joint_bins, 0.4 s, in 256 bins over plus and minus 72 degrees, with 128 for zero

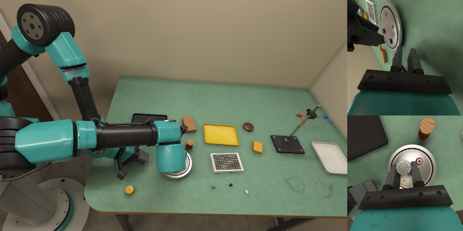R joints -16 64 54 15 54 -73, 802 36 67, 9 56 -82, 99 -17 -1, 28. L joints -14 50 117 -142 47 57, 688 23 40, 80 7 -60, -59 -6 -80, 16. Camera 758 -342 708, 5 67 -74, 100 3 9

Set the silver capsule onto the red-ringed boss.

128 131 120 127 132 129 51 129 131 118 131 122 122 44
